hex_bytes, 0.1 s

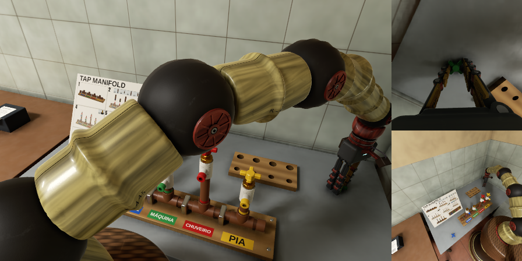R 491 616 590, -1 100 0, -92 -1 -38, 35. Base. Camera 638, 1 57 82, 100 -2 0

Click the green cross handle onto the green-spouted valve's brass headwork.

7FE8037DB800800800FF1800800800
